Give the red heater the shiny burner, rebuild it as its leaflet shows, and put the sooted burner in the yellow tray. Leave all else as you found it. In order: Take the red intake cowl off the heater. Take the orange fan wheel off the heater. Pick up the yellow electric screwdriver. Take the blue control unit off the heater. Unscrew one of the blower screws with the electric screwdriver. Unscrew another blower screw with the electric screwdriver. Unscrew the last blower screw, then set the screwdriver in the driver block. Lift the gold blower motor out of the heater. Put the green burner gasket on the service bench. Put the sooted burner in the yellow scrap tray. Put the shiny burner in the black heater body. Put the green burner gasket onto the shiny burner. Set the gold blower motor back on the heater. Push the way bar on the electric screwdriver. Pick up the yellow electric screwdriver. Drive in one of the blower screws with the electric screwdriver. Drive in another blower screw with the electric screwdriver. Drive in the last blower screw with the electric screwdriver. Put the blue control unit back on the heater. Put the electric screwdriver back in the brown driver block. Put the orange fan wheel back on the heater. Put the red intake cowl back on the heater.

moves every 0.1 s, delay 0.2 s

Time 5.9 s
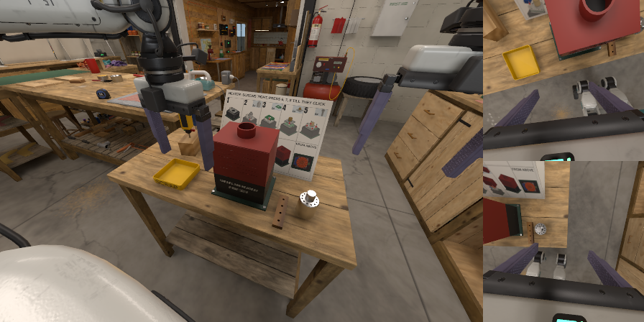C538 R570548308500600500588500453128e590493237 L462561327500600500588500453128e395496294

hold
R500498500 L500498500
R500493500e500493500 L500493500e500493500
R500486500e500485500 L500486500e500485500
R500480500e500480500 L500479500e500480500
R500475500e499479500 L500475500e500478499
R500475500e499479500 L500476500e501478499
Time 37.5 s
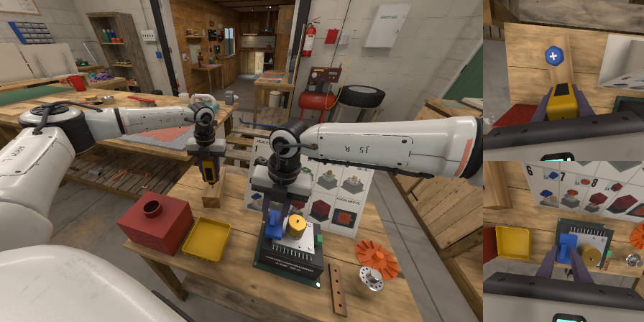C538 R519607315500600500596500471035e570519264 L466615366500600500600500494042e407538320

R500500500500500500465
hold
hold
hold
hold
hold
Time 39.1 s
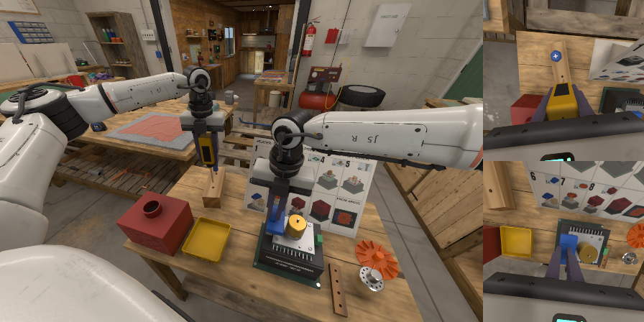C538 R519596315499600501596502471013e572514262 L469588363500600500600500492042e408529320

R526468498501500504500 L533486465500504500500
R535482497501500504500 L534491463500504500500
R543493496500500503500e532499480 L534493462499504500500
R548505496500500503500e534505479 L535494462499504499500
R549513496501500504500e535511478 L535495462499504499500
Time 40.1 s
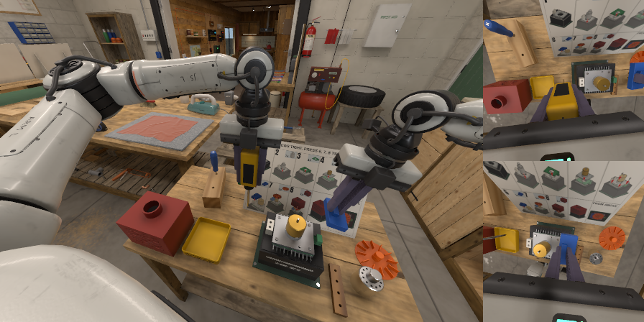C538 R559592312484599504594517471013e601516243 L503579325500600500597501477042e427521324

R522549499501500504500 L532495464499504500500
R516551499501500504500e508529497 L526497471499503500500
R510552499502500504500e505528499 L519497480500502499500
R506550500502501503500e503528499 L509498490
R503545500502501503500e500525502 L502499497
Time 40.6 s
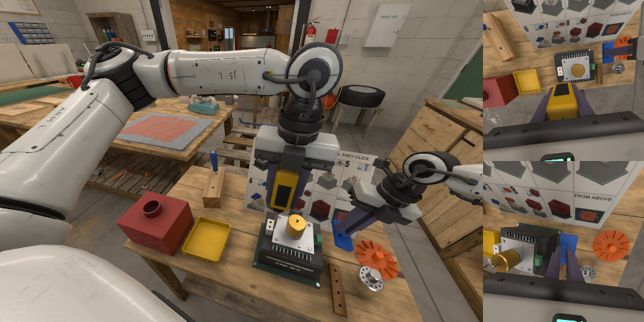C538 R571619311476597506593525472013e609532238 L519577306499600500596501471042e446516324

R501533500501500502500e499519501
R500519500e499513501
R500508500e499504501
R500502500
L500499500
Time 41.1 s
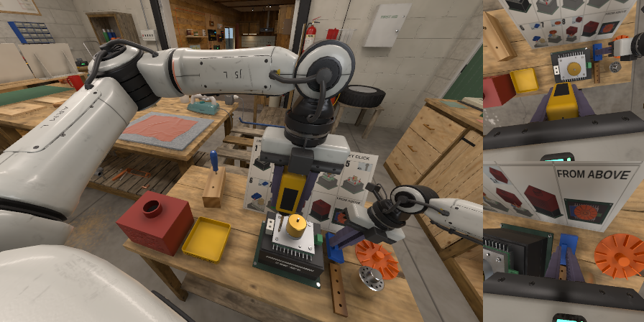C538 R572637311472596508592529472013e610543238 L521577305500600500596500471042e448516324

hold
R499501500500500500521 L500500500
L500507500
L500514500
L500515500
L500514500
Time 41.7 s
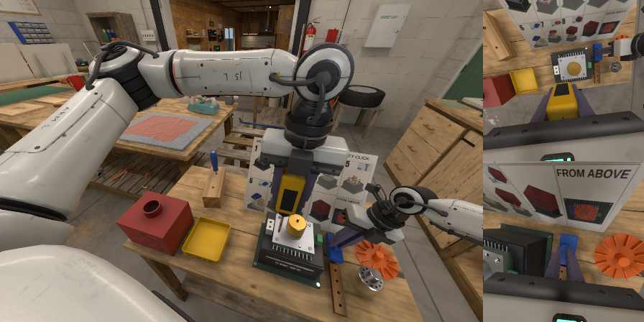C538 R572637311473596508592529472013e610544239 L521578305500600500596500471042e448517324

L500514500
L500514500
L500510499
R501497500 L500509500
R501487500
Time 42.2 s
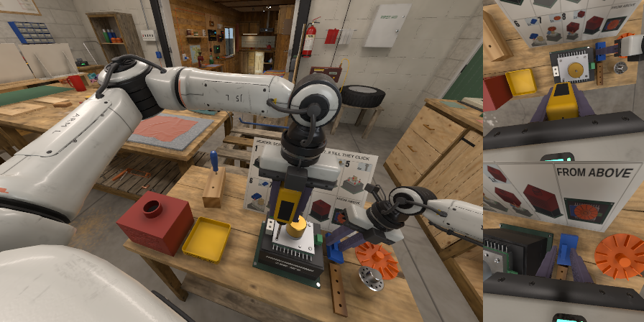C538 R572637311473596508592529472034e610544239 L521586305500600500596500471042e449520325

R501475499
R504469493 L500510500
R508470486
R510476482
R510484482
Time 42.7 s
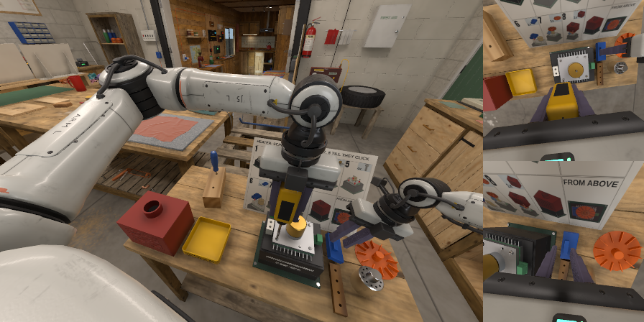C538 R573628310473596509592529472034e612539236 L521586305500600500596500471042e449521325

R507493488
hold
hold
hold
hold
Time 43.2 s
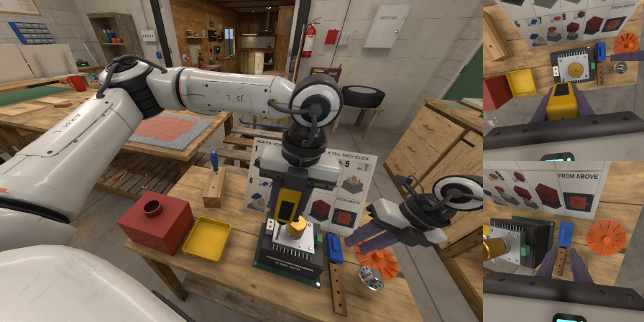C538 R577620302473596509592529472034e616535228 L521586305500600500596500471042e449520325

hold
hold
R501501502
hold
R501501502
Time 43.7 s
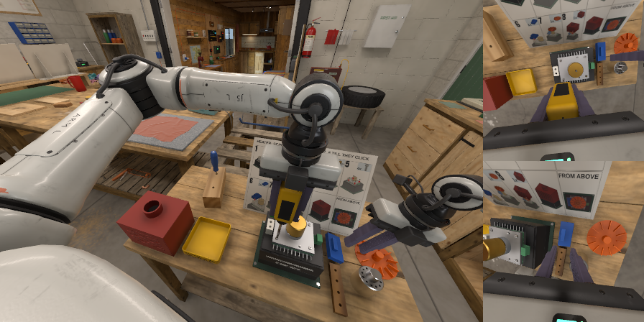C538 R577620302473596508592529472034e616535228 L521586305500600500596500471042e449520325

hold
hold
hold
hold
hold
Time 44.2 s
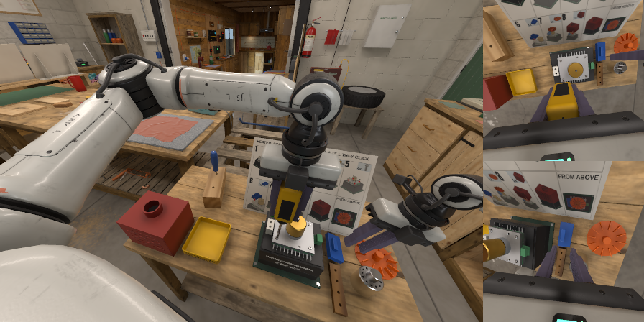C538 R577621303473596508592529472034e616535228 L521586305500600500596500471042e449520325

hold
hold
hold
hold
hold
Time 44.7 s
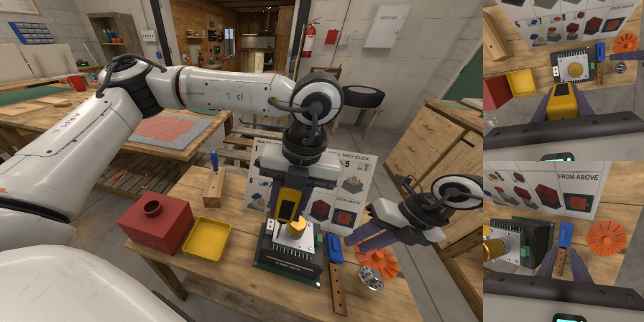C538 R577621303473596508592529472034e616535228 L521585305500600500596500471042e449520325

L500502501e499496499
L500491501
L500482500
L503479498
L520487489
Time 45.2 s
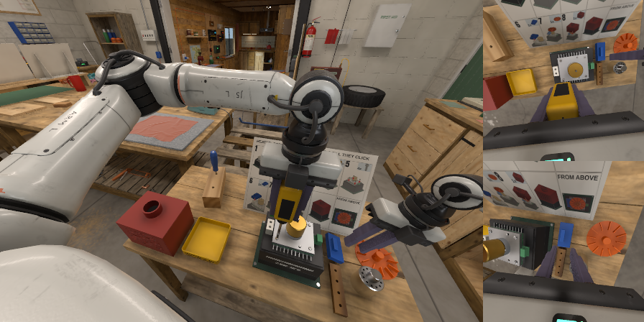C538 R577621302473596508592529472034e616535228 L521584305500600500596500471042e448518324

L538495483
L548499484
L547501490
L530504495
L510508499
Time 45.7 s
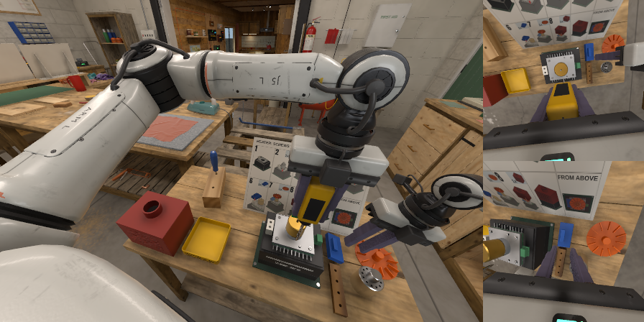C538 R577621303473596508592529472034e616535228 L535579299499600500596501471042e463516320

L500511501
L499513501
L500514500
L500514500
L500511500
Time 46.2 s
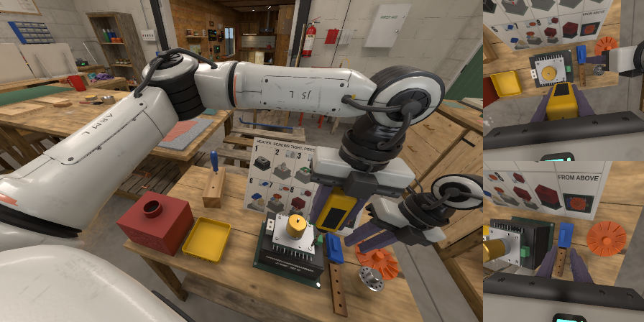C538 R577621303473596508592529472034e616535228 L543584298500600500596500471042e470518319

R500500500 L500509500
hold
hold
hold
L500510500
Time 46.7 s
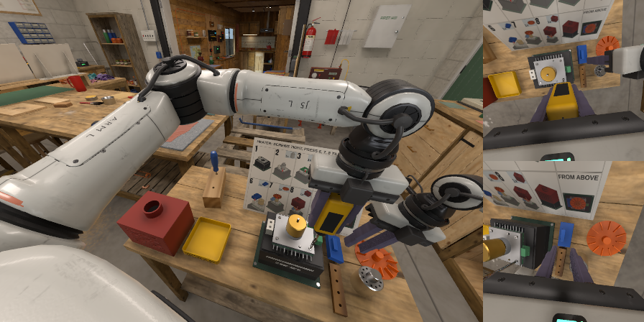C538 R577621303473596508592529472034e616535228 L543587298500600500596500471042e471520319

hold
hold
hold
hold
hold
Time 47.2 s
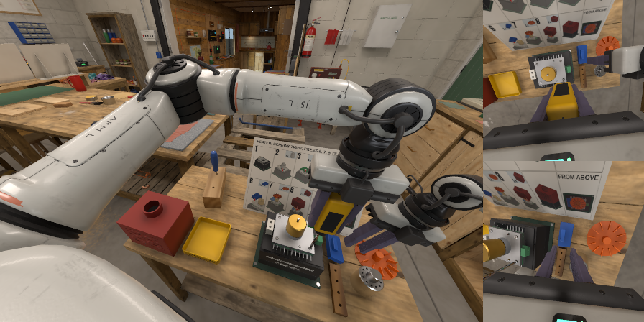C538 R577621303473596508592529472034e616535228 L543586298500600500596500471042e471520319

hold
hold
hold
hold
hold
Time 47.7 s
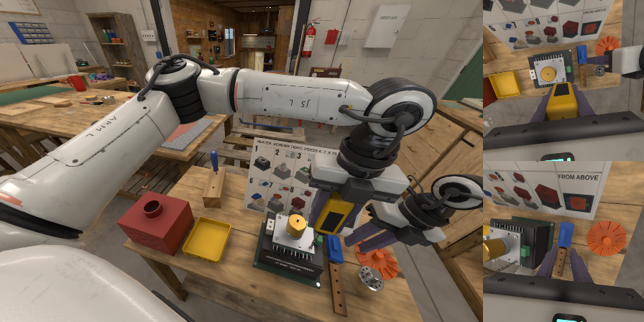C538 R577621303473596508592529472034e616535228 L543586298500600500596500471042e471520319

hold
hold
hold
hold
hold
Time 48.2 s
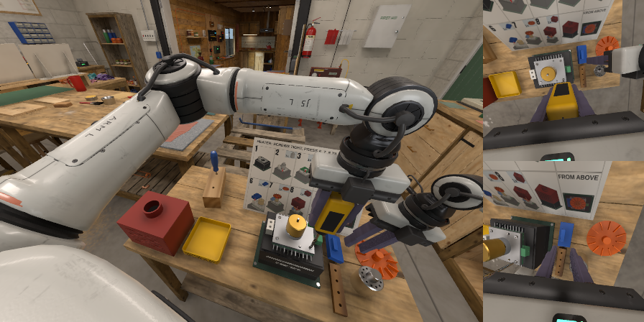C538 R577621303473596508592529472034e616535228 L543586298500600500596500471042e471520319

hold
hold
hold
hold
hold
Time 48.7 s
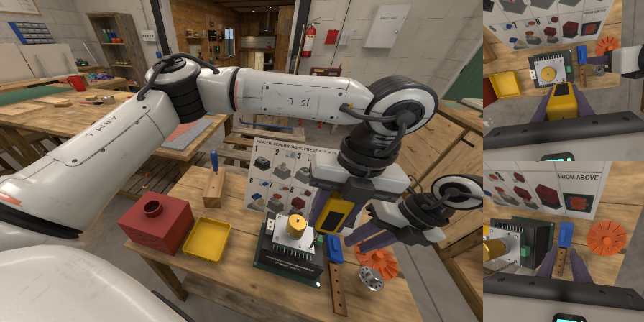C538 R577621303473596508592529472034e616535228 L543586298500600500596500471042e471519319

hold
hold
L500502500
L500491501e499492498
L500482501
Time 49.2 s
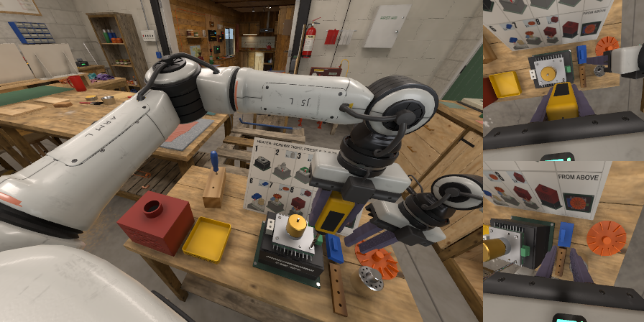C538 R577621303473596508592529472034e616535228 L543585298500600500596500471042e471519319

L500478502
L505486516
L510495532
L512500539
L511502536
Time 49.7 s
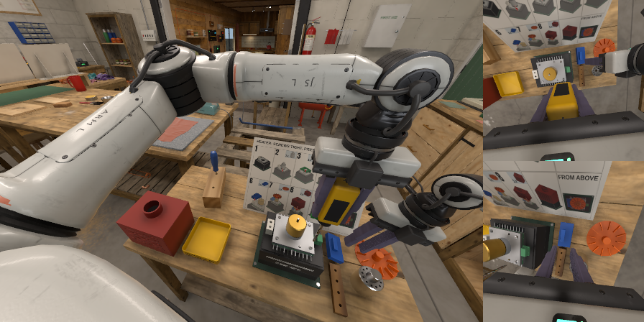C538 R577620303473596508592529472034e616535228 L544578301500600500596500471042e470516318

L507504522
L502507507
L500511500
L500513500
L500514500
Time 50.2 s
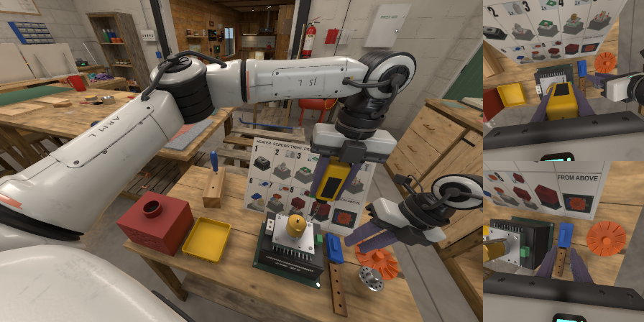C538 R577621303473596508592529472034e616535228 L548581315500600499596500471042e473519318

L500514500
L500511500
L500509500
hold
hold
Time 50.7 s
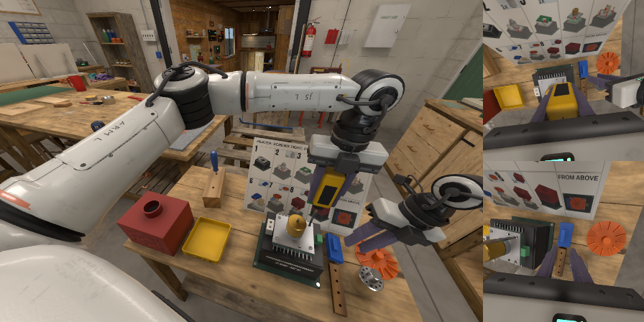C538 R577621303473596508592529472034e616535228 L548587316500600500596500471042e473522319

hold
hold
hold
hold
hold
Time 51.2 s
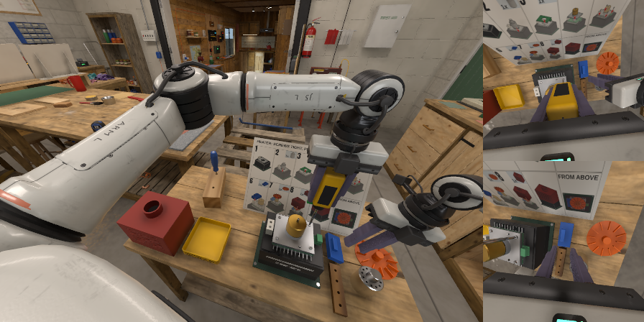C538 R577621303473596508592529472034e616535228 L548586316500600500596500471042e473522319

hold
hold
hold
hold
hold
